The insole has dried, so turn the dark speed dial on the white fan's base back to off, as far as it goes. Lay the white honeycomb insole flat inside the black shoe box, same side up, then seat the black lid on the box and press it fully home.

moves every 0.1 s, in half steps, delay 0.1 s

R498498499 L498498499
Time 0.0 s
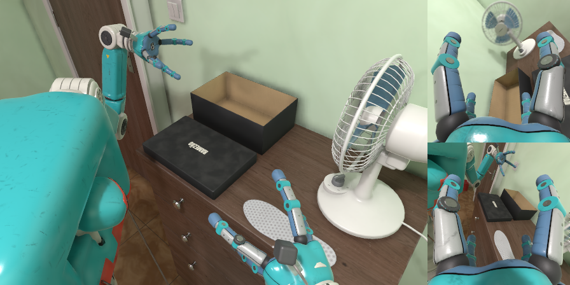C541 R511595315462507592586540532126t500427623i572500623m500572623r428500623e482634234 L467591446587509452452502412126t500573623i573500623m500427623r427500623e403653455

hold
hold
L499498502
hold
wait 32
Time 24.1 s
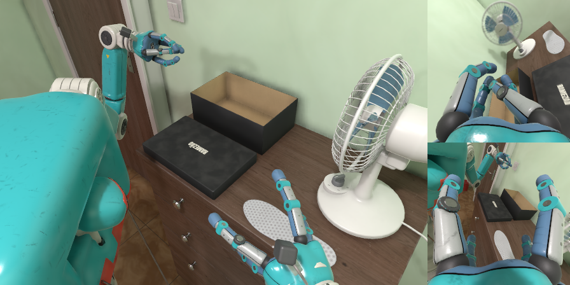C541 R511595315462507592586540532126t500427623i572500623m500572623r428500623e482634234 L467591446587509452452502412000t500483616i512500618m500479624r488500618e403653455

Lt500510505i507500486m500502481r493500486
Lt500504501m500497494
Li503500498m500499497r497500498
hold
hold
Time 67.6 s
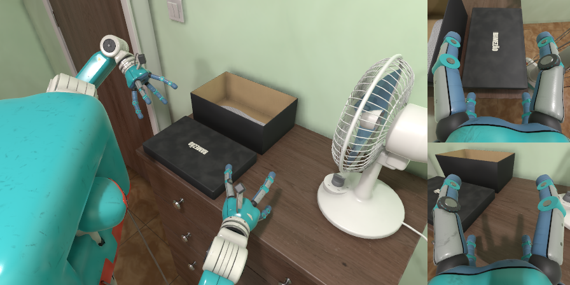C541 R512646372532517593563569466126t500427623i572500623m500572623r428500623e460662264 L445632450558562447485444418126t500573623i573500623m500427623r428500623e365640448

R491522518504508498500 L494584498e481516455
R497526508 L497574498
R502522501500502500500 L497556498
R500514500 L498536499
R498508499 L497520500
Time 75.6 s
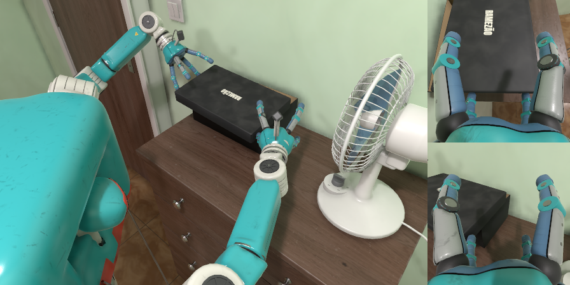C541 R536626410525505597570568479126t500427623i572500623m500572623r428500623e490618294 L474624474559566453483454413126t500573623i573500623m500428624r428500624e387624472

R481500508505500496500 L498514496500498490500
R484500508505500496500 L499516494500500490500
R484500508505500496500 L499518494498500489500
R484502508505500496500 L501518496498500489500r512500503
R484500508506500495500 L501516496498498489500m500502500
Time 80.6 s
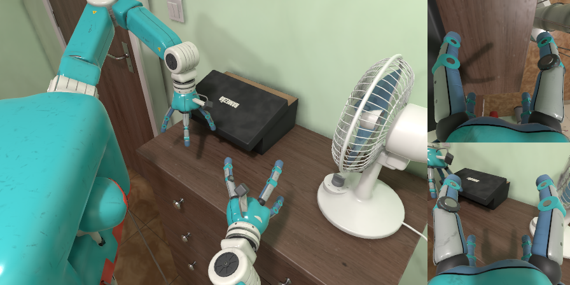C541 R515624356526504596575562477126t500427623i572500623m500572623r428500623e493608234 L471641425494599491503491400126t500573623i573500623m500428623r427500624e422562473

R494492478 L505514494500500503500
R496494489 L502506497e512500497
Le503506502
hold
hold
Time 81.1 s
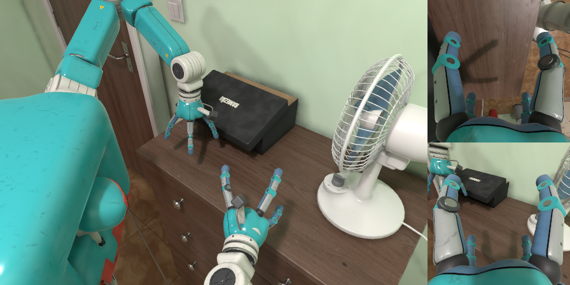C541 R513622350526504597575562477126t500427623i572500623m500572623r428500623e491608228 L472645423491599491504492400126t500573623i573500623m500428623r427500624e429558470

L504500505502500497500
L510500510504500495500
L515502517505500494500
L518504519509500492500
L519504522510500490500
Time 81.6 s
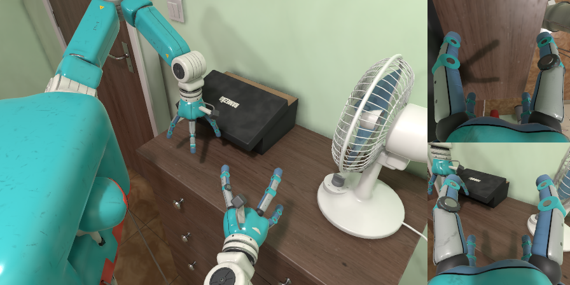C541 R513622350526504597575562477126t500427623i572500623m500572623r428500623e491608228 L475646426494600494503494400126t500573623i573500623m500428623r427500624e429558470

L520502520510500490500
L520502520510500490500
L517502521510500490500
L517502521510500490500
L517502521510500490500
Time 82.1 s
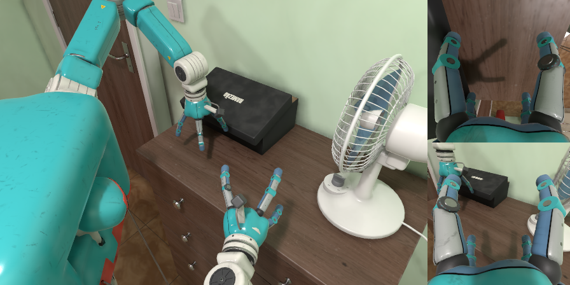C541 R513622350526504597575562477126t500427623i572500623m500572623r428500623e491608228 L480647431503600503503503400126t500573623i573500623m500428623r427500624e430557469

L518502519509500492500m500499500
L517500518509500492500
L513500515508500493500
R498498499 L510500513505500494500
L509502512504500495500
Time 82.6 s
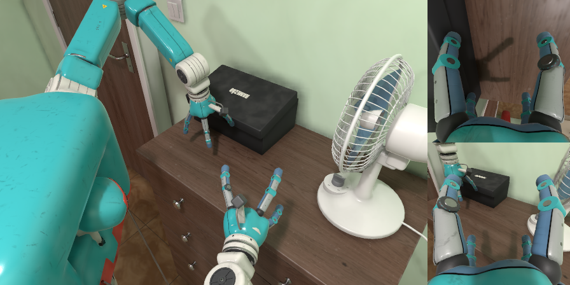C541 R513622350526504597575562477126t500427623i572500623m500572623r428500623e491608228 L485648436510599511504511401126t500573623i573500623m500427623r427500624e431556468

L509500512505500496500
L508500509505500496500
L505498506
L502498504501500498500
hold
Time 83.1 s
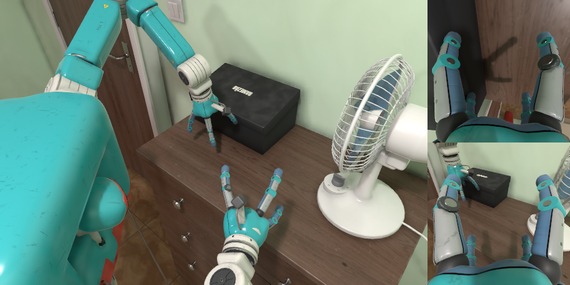C541 R513623350526504597575562477126t500427623i572500623m500572623r428500623e491608228 L488649439513598515504515401126t500573623i573500623m500427623r427500624e432556467

hold
hold
L498504499502500497500
L498510499504500495500
L498516499506500495500
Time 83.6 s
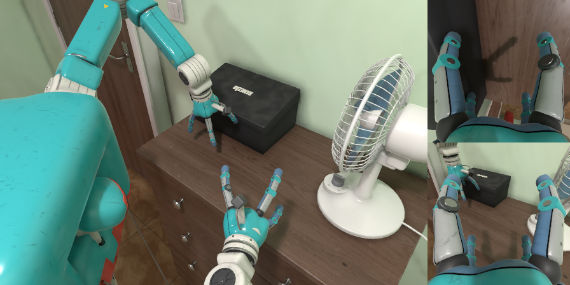C541 R513623350526504597575562477126t500427623i572500623m500572623r428500623e491608228 L488650439515598516504515401126t500573623i573500623m500427623r427500624e433556467

L500518500509500492500
L500518500509500492500
L499516502506500492500
L502508504504502495500
L504498505502500497500
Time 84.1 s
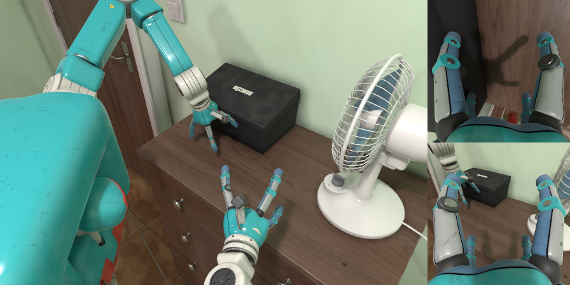C541 R513623350526504597575562477126t500427623i572500623m500572623r428500623e491608228 L488655440521595522505522403126t500573623i573500623m500427623r427500624e438555465

L502486504
L500480503
L499480502
L500484500
L498496499
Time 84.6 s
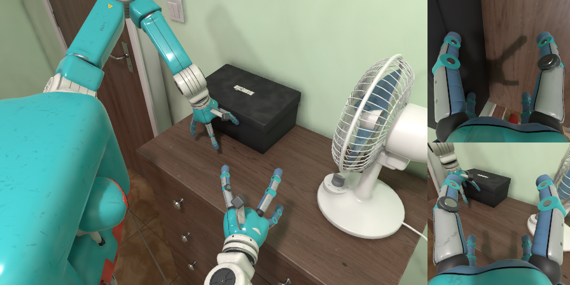C541 R513622350526504597575562477126t500427623i572500623m500572623r428500623e491608228 L489652441522595523506523403126t500573623i573500623m500427623r427500624e436555465

L496506495
L492510491
L488508489
L485504486
L487498487
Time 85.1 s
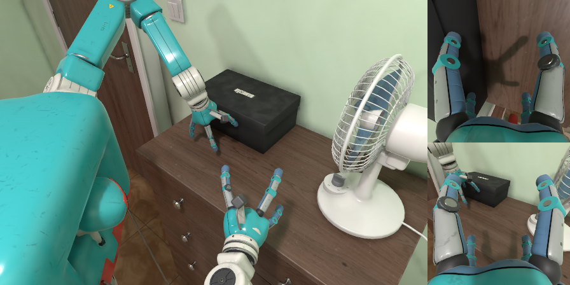C541 R513623350526504597575562477126t500427623i572500623m500572623r428500623e491608228 L488654439522595523506523403126t500573623i573500623m500427623r427500624e437555465

L490496493
hold
hold
hold
L498486499
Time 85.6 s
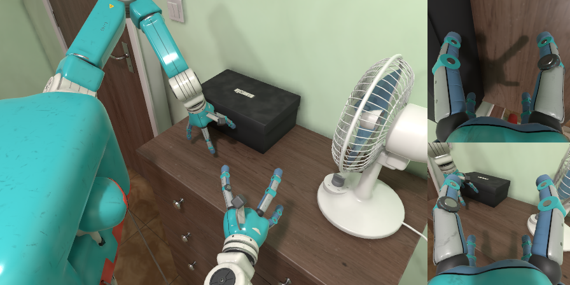C541 R513623350526504597575562477126t500427623i572500623m500572623r428500623e491608228 L486654437522595524506523403126t500573623i573500623m500427623r427500624e437554464

L497472498
L497452498501500498500
L497434500505500496500
L502426504506500495500
L507428510507500490500
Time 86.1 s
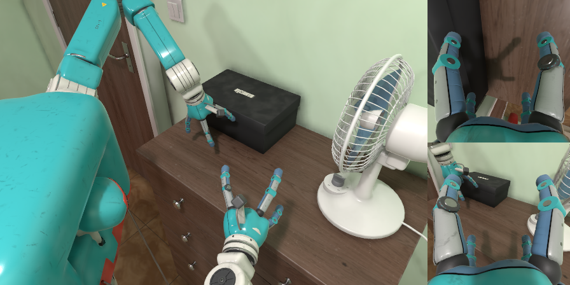C541 R513623350526504597575562477126t500427623i572500623m500572623r428500623e491608228 L486644437523594525506524403126t500573623i573500623m500427623r427500624e431554467

L517436518503496487500
L523450523497490485500
L531466529488486483500
L537478534482482481500
L540486536479480479500
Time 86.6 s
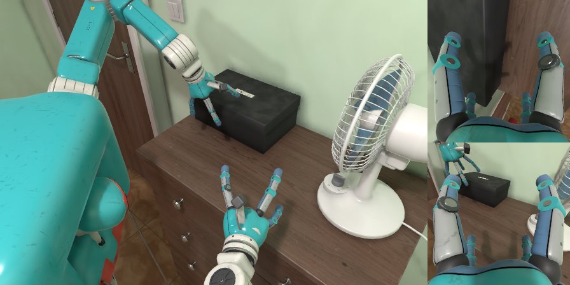C541 R513623350526504597575562477126t500427623i572500623m500572623r428500623e491608228 L492630442533591525514521403126t500573623i573500623m500427623r427500624e421560473

L539486535477480477500
L539486535476480479500
L538486536476482479500
L538486536476482479500
L539486535476480479500
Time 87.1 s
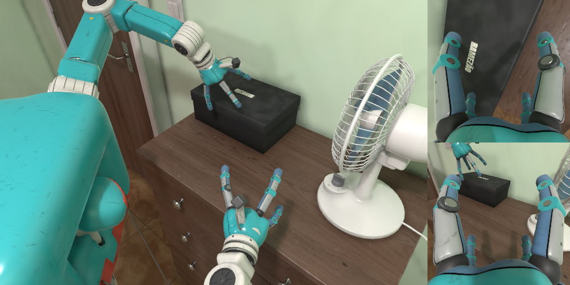C541 R513623350526504597575562477126t500427623i572500623m500572623r428500623e491608228 L503627451546588513534496406126t500573623i573500623m500427623r427500624e415571478

L540486533476480479500e493506502
L539486532477482480500
L537486534477480480500
L539486535477480477500
L536488532479482479500
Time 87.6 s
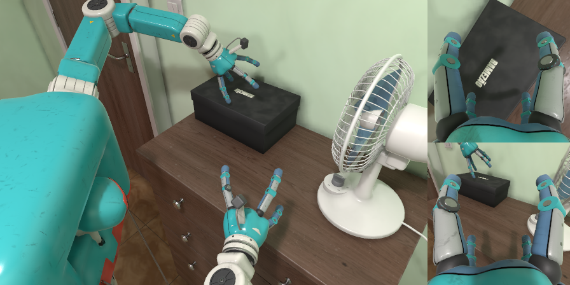C541 R513623350526504597575562477126t500427623i572500623m500572623r428500623e491608228 L514624460560580505548469418126t500573623i573500623m500427623r427500624e413573479

L531494529481486483500
L524502521487490487500
L517510513493494492500
L510516510
L507518508
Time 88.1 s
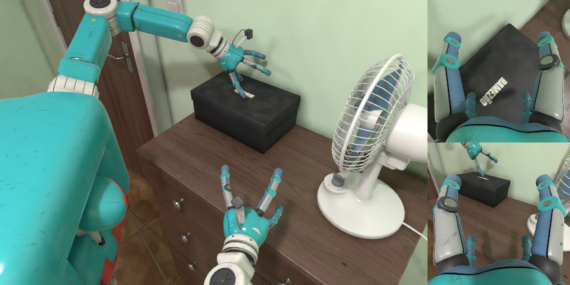C541 R513623350526504597575562477126t500427623i572500623m500572623r428500623e491608228 L523624467570571502552450430126t500573623i573500623m500427623r427500624e415571478

L504516505
L500514503
L499510502
L499506502
L500504500
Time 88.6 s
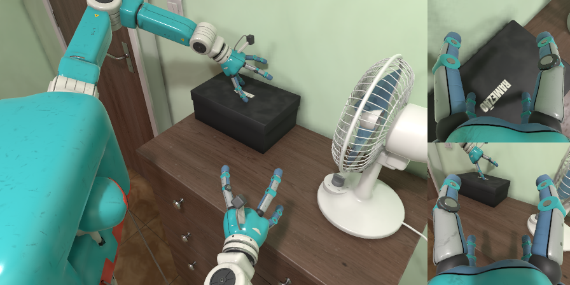C541 R513623350526504597575562477126t500427623i572500623m500572623r428500623e491608228 L524629468571571502552450430126t500573623i573500623m500427623r427500624e418566476

L498504499
L497506500r500500499
L499508502r499500499
L500508503
L500508503r497500499
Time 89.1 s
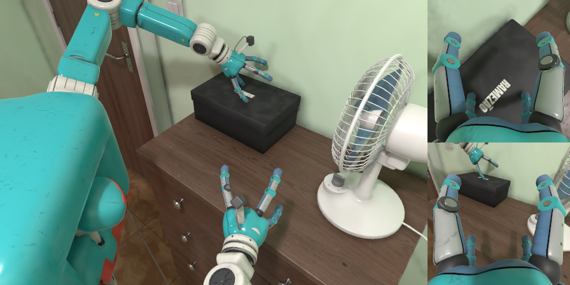C541 R513622350526504597575562477126t500427623i572500623m500572623r428500623e491608228 L524629468571571501551450430126t500573623i573500623m500427623r429500624e419565475

Lm500501500
hold
hold
L498512503r496500499
L498514503r496500498
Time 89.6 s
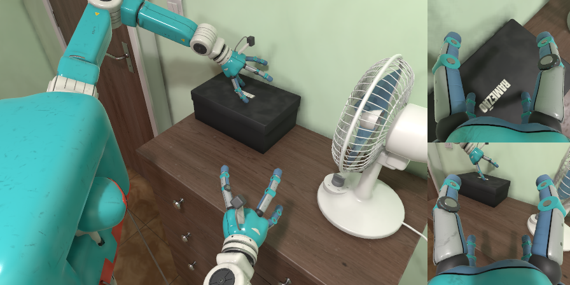C541 R513622350526504597575562477126t500427623i572500623m500572623r428500623e491608228 L524629468570571501552450430126t500573623i573500623m500427623r429500624e420565475

Lm500501501r495500498
L499514504500498500500
Lr494500497
Lr493500497
hold
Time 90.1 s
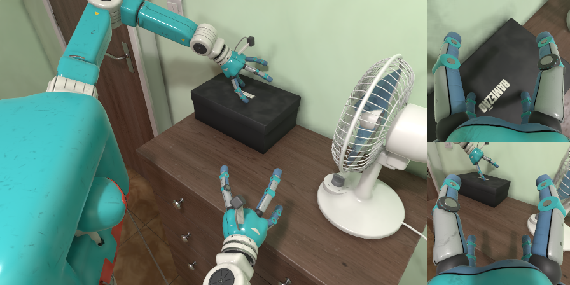C541 R513622350526504597575562477126t500427623i572500623m500572623r428500623e491608228 L524630468570571501551451430126t500573623i573500623m500427623r430500624e420564475

L499514504r492500497
hold
Lr491500497
L499510504
L499504504r490500496
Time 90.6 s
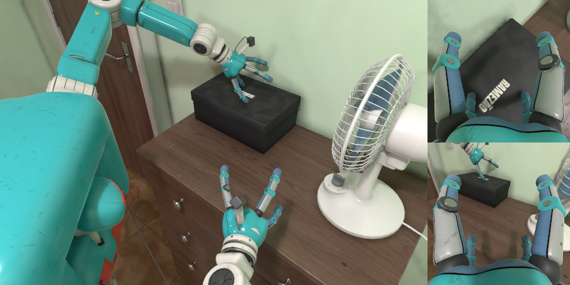C541 R513622350526504597575562477126t500427623i572500623m500572623r428500623e491608228 L524630468570571501551451430126t500573623i573500623m500427623r430500624e420564475

L499492504r489500495
L498480503m500501500
L492464497r495500498
L484456488m500499500r504500502
L475456476r507500503
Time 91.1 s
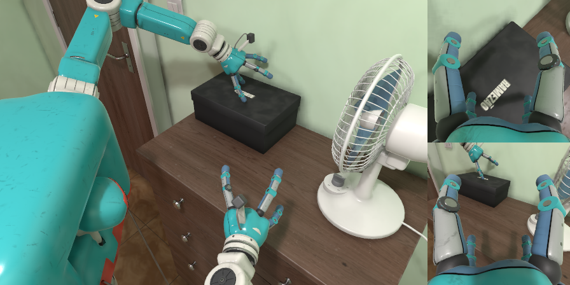C541 R513623350526504597575562477126t500427623i572500623m500572623r428500623e491608228 L523626468570571501552450430126t500573623i573500623m500428624r420500620e417568477

L467458467
L460456457e473542509
L454456452
L454460455500498500500
L462466464
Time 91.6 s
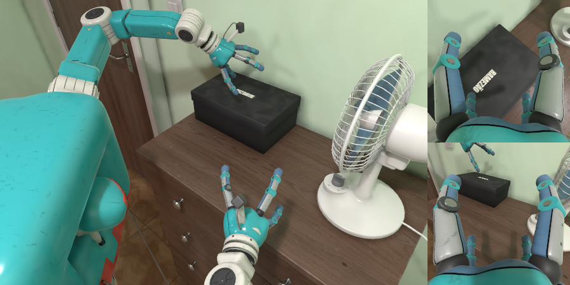C541 R513623350526504597575562477126t500427623i572500623m500572623r428500623e491608228 L515615458570571502551450430126t500573623i573500623m500427624r427500623e409582480

L473476472
L483484482
L492490491
hold
hold
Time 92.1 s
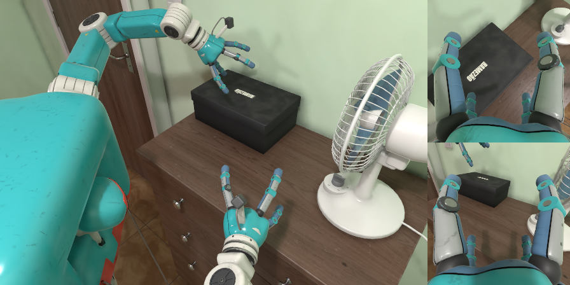C541 R513622350526504597575562477126t500427623i572500623m500572623r428500623e491608228 L508609452571571502552450431126t500573623i573500623m500427624r427500623e407585481

hold
hold
hold
L497498500
hold
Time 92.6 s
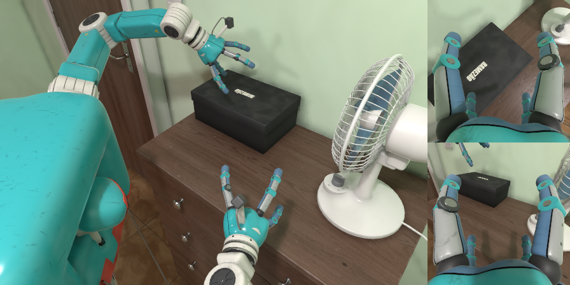C541 R513622350526504597575562477126t500427623i572500623m500572623r428500623e491608228 L508609452570571502552450430126t500573623i573500623m500427624r427500623e407585481

hold
hold
hold
hold
hold
